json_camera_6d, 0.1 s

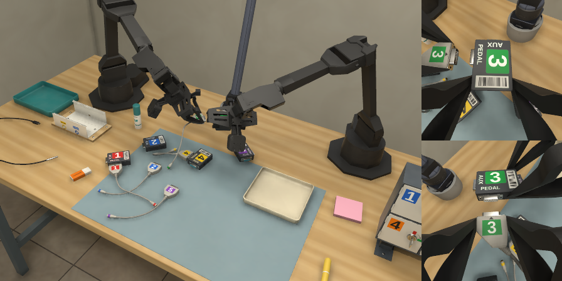R -37 -74 1222, 52 56 64, 18 66 -73, 39. L 41 -46 1211, -24 27 93, 97 4 24, 49. Camera 828, 4 -78 -62
{"right": {"position": [-0.037, -0.074, 1.222], "rotation": [0.835, -0.495, -0.241, 0.184, 0.664, -0.725], "gripper": 0.039}, "left": {"position": [0.041, -0.046, 1.211], "rotation": [-0.025, -0.963, 0.270, 0.970, 0.043, 0.241], "gripper": 0.049}}

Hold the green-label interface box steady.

{"right": {"position": [-0.037, -0.074, 1.222], "rotation": [0.835, -0.494, -0.242, 0.183, 0.665, -0.725], "gripper": 0.029}, "left": {"position": [0.041, -0.046, 1.211], "rotation": [-0.025, -0.963, 0.270, 0.970, 0.043, 0.241], "gripper": 0.039}}
